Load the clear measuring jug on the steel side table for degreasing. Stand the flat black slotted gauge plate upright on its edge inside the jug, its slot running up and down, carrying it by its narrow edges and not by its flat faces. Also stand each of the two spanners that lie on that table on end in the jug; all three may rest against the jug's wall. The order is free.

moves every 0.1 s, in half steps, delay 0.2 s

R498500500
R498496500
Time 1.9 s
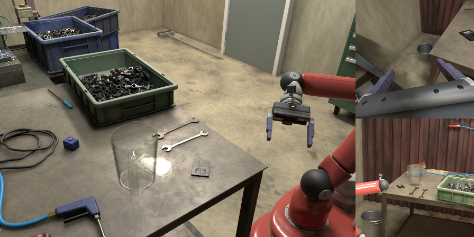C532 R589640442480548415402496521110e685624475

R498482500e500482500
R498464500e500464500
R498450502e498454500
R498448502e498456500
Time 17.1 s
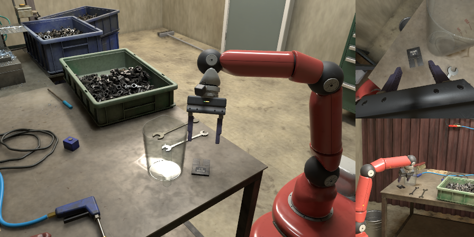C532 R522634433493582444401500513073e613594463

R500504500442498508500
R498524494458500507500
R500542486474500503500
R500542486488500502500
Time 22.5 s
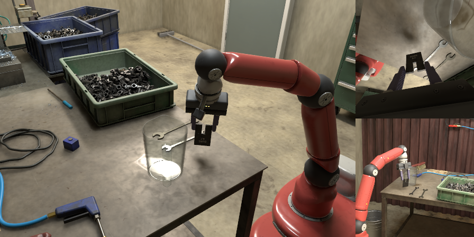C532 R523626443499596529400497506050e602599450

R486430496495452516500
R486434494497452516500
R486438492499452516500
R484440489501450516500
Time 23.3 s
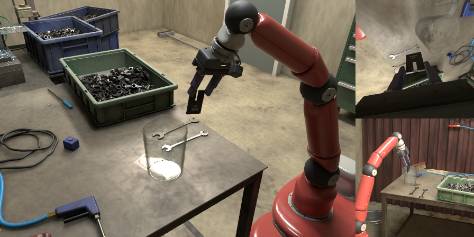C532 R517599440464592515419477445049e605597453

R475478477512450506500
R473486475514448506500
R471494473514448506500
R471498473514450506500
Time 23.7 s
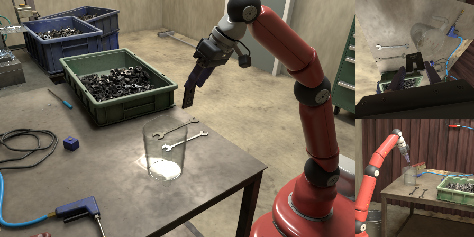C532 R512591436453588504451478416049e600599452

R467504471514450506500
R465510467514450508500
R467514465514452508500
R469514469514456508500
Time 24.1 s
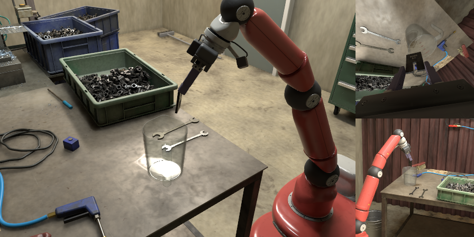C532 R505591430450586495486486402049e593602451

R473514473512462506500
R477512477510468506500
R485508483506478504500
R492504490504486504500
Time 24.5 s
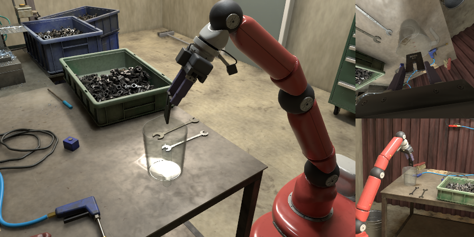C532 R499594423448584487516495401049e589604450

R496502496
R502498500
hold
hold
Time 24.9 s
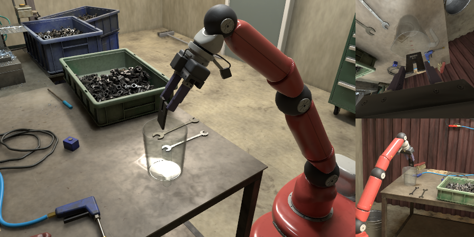C532 R496596420448583483531500405049e588605450

R500510502502500496500
R500526500502500492500
R496550500504500488500
R496562500505500484500
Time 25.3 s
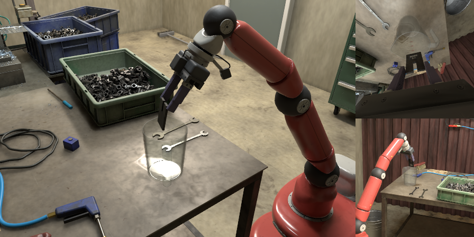C532 R495598420449585484531500405049e587606450

R492574500507500480500
R488576498507500480500
R488574496505500482500
R488568498505500482500
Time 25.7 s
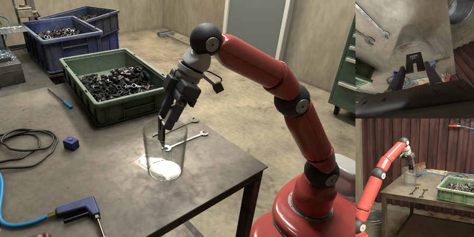C532 R494612419460591487531500405049e587606450

R490560498505500484500
R490552498504500486500
R494540498502500490500
R494532500502500492500
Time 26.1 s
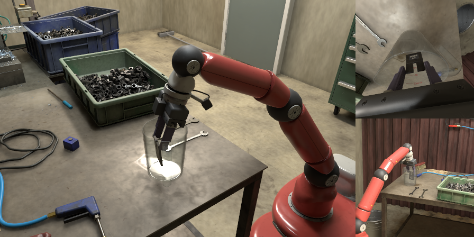C532 R491626418472595491531500405049e582610448

R498520500
R500512500502500498500
hold
hold
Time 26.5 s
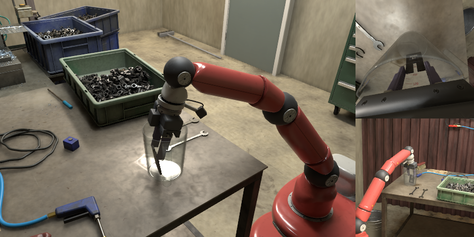C532 R489632418476597492531500405049e579612447

hold
hold
R500500502500500500510
R500500502500500500504
hold
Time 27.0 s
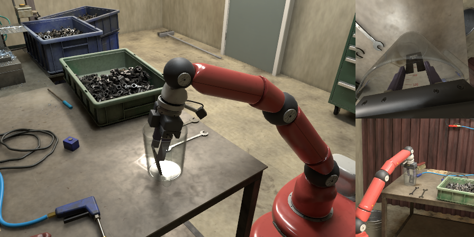C532 R489633418477597493531500405050e578612447

hold
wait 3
R506482502498502504500
R510460502498502510500
R518428505495500518500
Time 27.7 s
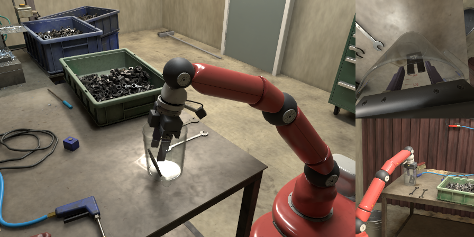C532 R489633418477597493531500405053e578612447

R524404505491498524474
R534398503489488526500
R542412493491474526500
R551444482491458526500
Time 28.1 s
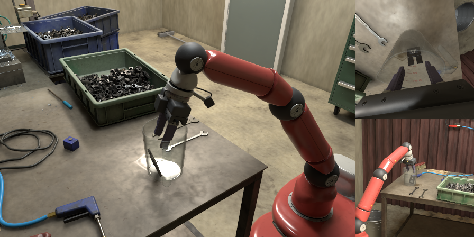C532 R492620418466594489531500405047e584608449

R553472472493448524500
R541494467495450520500
R521508465497460518500
R503514470498476510500
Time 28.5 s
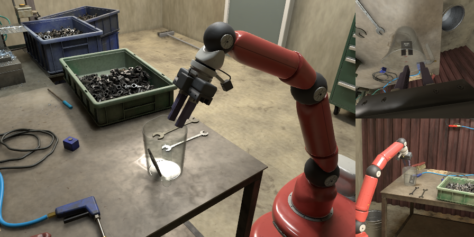C532 R502607415455585472555502417027e601598456

R495514480
R492510490
R498502498500500502500
hold
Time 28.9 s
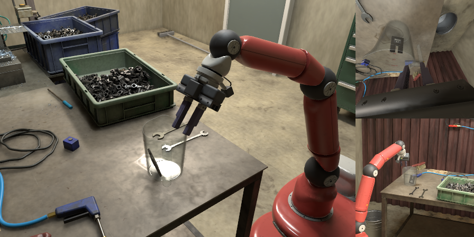C532 R504609409455581462570506429027e606596458

hold
R498512502
R498524500
R498534500
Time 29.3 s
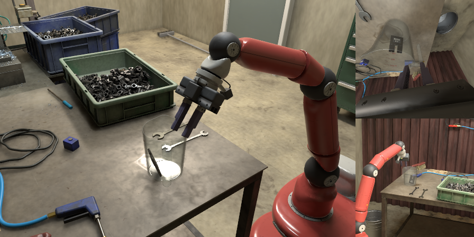C532 R504610408455581462570506429027e606596458

R496534500
R496528500
R500518500
R502506502
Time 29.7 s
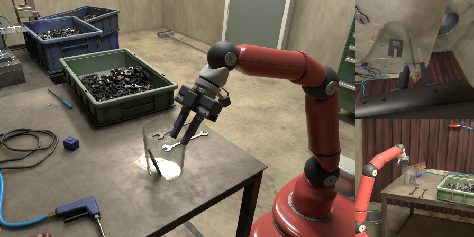C532 R503616408455581462570506429027e608596458

hold
hold
R502500500500500500472
hold
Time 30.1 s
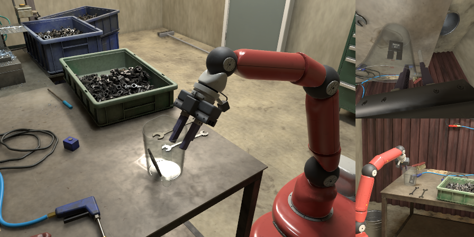C532 R503619408455581462570506429027e608595458

hold
R500498502
hold
hold
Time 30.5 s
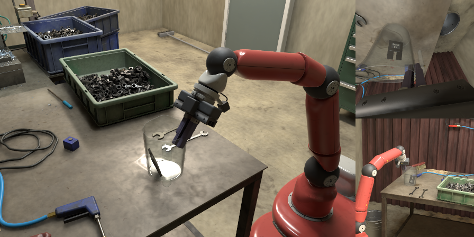C532 R503619407455581462570506429006e608595458

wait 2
R500494502
R496490500
R488488496
R480490491
R471492485
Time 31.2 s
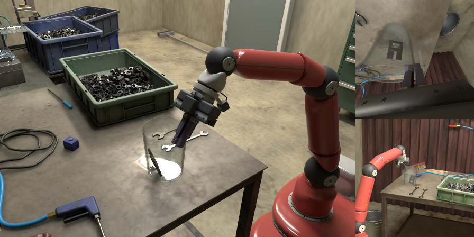C532 R502619407455581462570506429006e607596458

R463492483
R461494483
R461494483
R467496485
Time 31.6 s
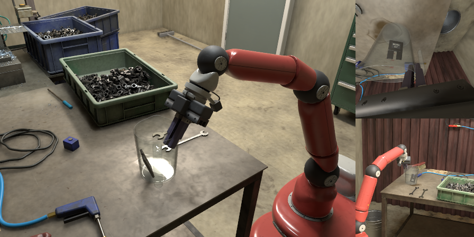C532 R496617404455581462570506429006e600599455

R472500487
R480502491
R484502493
R490504498
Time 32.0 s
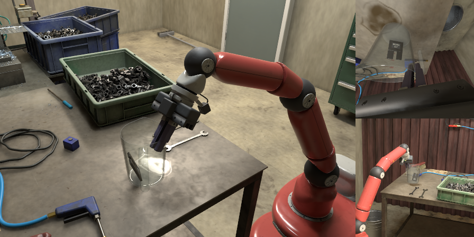C532 R489617401455581462570506429006e590604452

R498502500
R502500502
hold
hold
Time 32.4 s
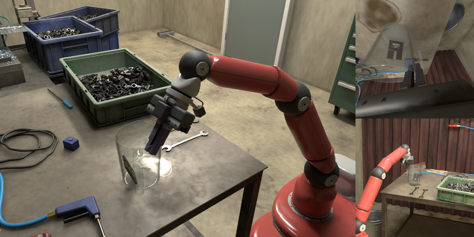C532 R486619399455581462570506429006e588605451

R500500500500500500519
hold
hold
hold
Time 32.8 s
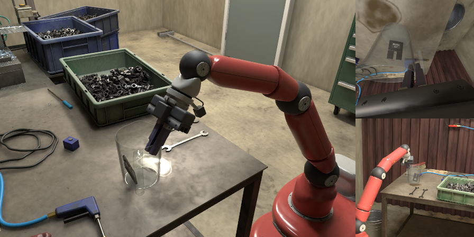C532 R486619399455581462570506429012e588605451

hold
hold
R504478504
R510458508500502500500
R519440523494510496500
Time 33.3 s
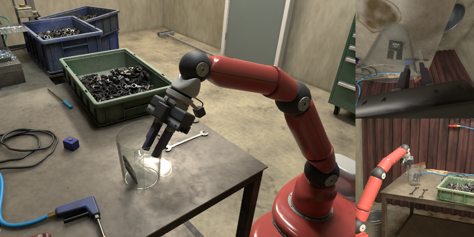C532 R486619399455581462570506429025e588605451

R531436537488522490500
R532454553483538481500
R530480559477548475514
R524500563473554473500
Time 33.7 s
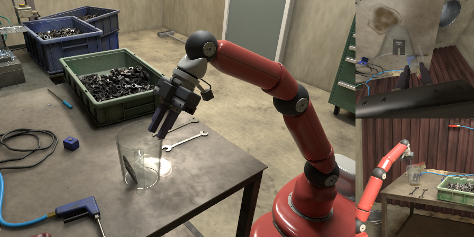C532 R489608404455581462565501424025e586606451

R522504561471556475500
R522506559473556475500
R520508559473556475500
R518510557473556475500
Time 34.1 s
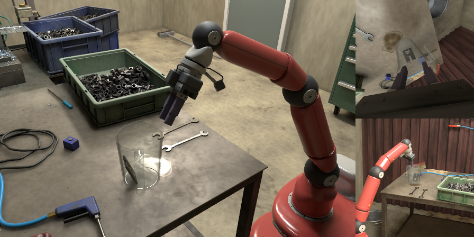C532 R495607418456582464524473407039e594601456

R516514557473556475500
R516516557473556475500
R516518557473558475500
R514520557473558475500
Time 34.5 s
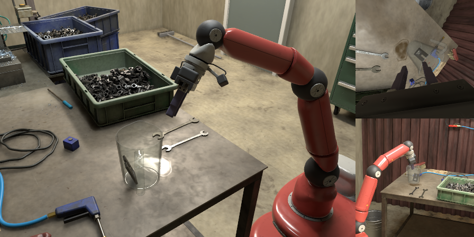C532 R498609430457584466480454414039e601598460

R512522556473556475500
R512524556473556475500
R512524552473556477500
R512526554473558477500
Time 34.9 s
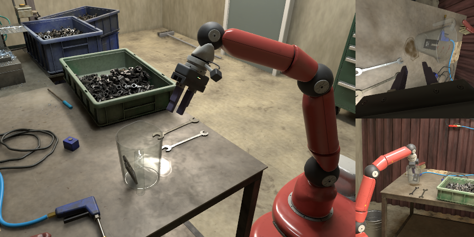C532 R501614441459585466439447441039e606596463

R510526554473556477500
R510526554473556475500
R510528554473558475500
R510528552475558477500
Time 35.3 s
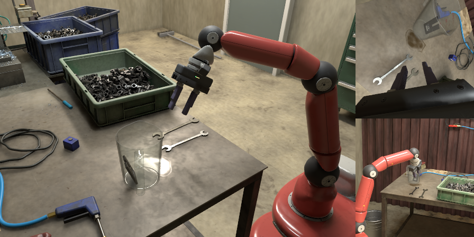C532 R503620453460585467414452483039e610595465

R512528552475558477500
R512528554475556477500
R510530554473558477500
R508534552475558477500
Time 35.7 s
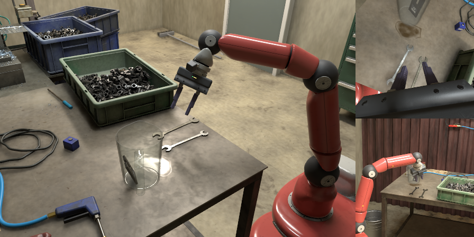C532 R505626464461586467409470529039e611594466

R506540546477554477500
R503548536481546481500
R497554526485536485500
R496548510490520492500
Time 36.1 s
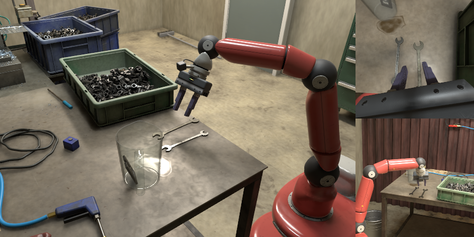C532 R506634474462587467426493567039e611594468

R494534500
R498516496
R500504498
hold
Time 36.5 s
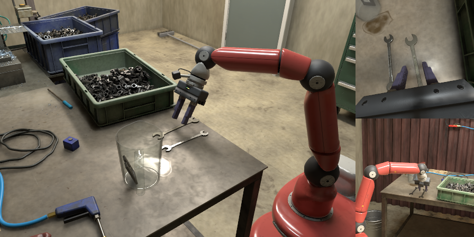C532 R504643476462587467435501576039e609595468

hold
R500504500
R498512500
R494520498
R494520498
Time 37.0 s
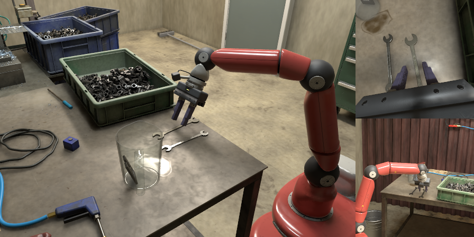C532 R504645476462587467435500576039e609595468

R496514498502500502500
R500508500
hold
R502500500
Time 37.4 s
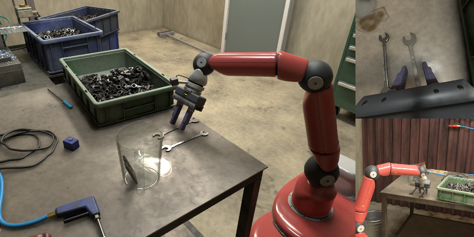C532 R503648476462587468435499576039e608595468

R502500500500500500461
hold
hold
hold
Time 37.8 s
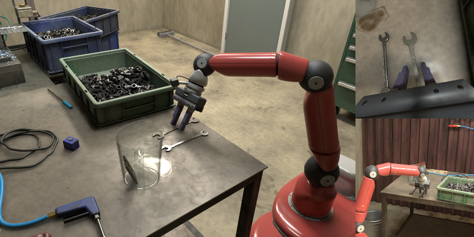C532 R503649475462587468435500576025e608595468

hold
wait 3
R500486500500500500500
R500468500500498500500
R498442492504490506500
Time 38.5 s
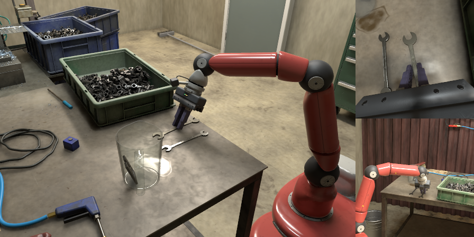C532 R503649476462587468435500576014e608595468

R497422482508482512500
R493410468513470520500
R489412460519460529500
R486416453523454533500
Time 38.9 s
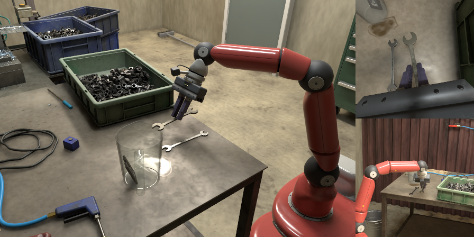C532 R502638474461586467430495571014e608595468

R486422451525454533500
R484426449525454531500
R484428451525454533500
R482430451527454533500
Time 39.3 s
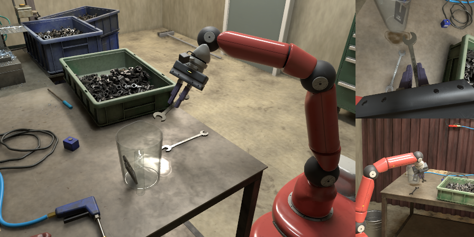C532 R499619463452581467415465539014e609595466

R482430451529456535500
R480434449531456533500
R480436451533458533500
R478442449533458533500
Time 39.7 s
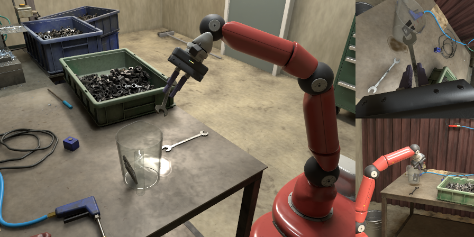C532 R495605453444576466419441501014e607595465

R478444449535458535500
R476452451537460533500
R476456453539460533500
R476466453541460533500
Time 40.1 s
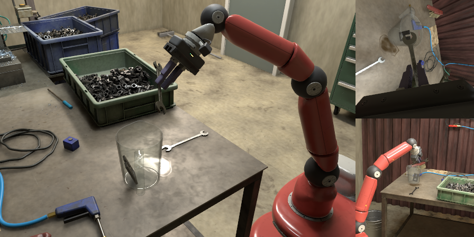C532 R490593442437570466442428462014e602597463

R476470453541462531500
R478476453543464532500
R476482455545464530500
R478486455547464530500
